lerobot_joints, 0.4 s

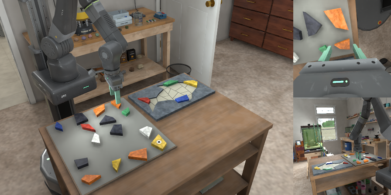R joints -20 35 108 0 37 -55, 442 73 62, -1 0 -100, -97 26 1, 69. Torso joints 483. Base. Camera 1300 -426 719, -65 52 -56, 64 77 -3
{"j1.pos": -20.3, "j2.pos": 35.3, "j3.pos": 107.7, "j4.pos": 0.3, "j5.pos": 37.4, "j6.pos": -55.0, "grip.pos": 63, "t1.pos": 483.4, "forward.pos": 0.0, "left.pos": 0.0, "turn_left.pos": 0.0}

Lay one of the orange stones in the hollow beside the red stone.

{"j1.pos": -20.7, "j2.pos": 36.8, "j3.pos": 108.0, "j4.pos": -0.2, "j5.pos": 35.2, "j6.pos": -53.7, "grip.pos": 63, "t1.pos": 483.4, "forward.pos": 0.0, "left.pos": 0.1, "turn_left.pos": 0.0}
